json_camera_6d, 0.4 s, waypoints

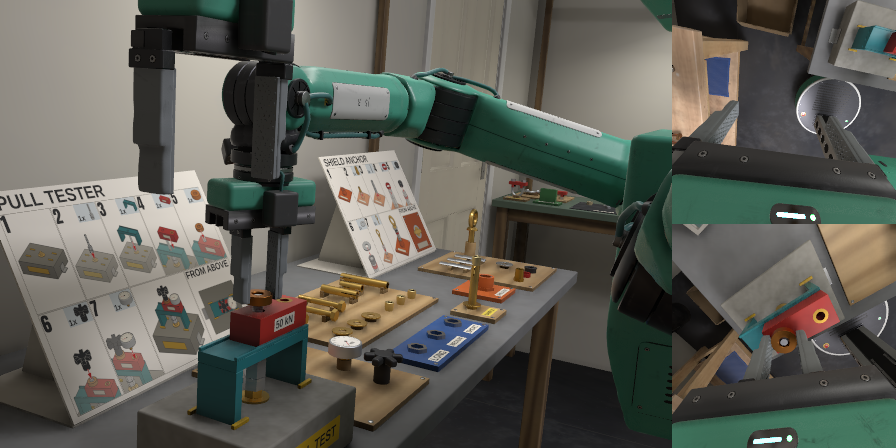R -85 71 789, -6 98 18, 77 -6 63, 31. L -80 -38 488, -6 98 18, 46 -13 88, 110. Camera 403, 6 -98 -18
{"right": {"position": [-0.085, 0.071, 0.789], "rotation": [-0.630, -0.180, 0.756, 0.774, -0.065, 0.630], "gripper": 0.031}, "left": {"position": [-0.080, -0.038, 0.488], "rotation": [-0.885, -0.137, 0.446, 0.462, -0.131, 0.877], "gripper": 0.110}}

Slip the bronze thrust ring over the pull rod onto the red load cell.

{"right": {"position": [-0.085, 0.082, 0.790], "rotation": [-0.631, -0.180, 0.755, 0.773, -0.064, 0.631], "gripper": 0.000}, "left": {"position": [-0.080, -0.038, 0.488], "rotation": [-0.885, -0.137, 0.444, 0.461, -0.131, 0.878], "gripper": 0.110}}
